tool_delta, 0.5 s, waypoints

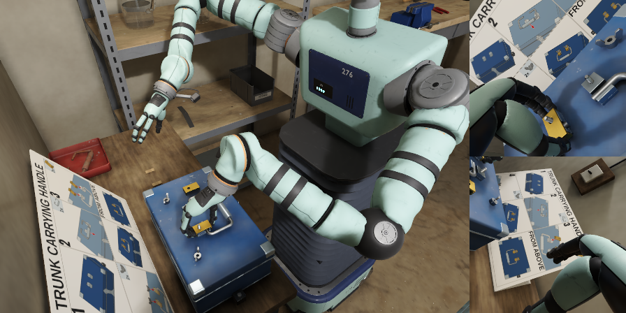R -248 503 685, -36 91 -22, -30 -33 -89, 81, tips 13 -10 103, 18 86 105, 3 89 105. L -83 562 418, 1 100 -2, 85 1 52, 35, tips 12 -15 105, 20 -62 106, 5 -63 106. Base. Camera 690, -1 65 76, 100 2 0

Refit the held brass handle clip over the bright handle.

Rt500500500i500502500m500500500 L500500500500500500517t500508500i500490500m500491500 B500500500
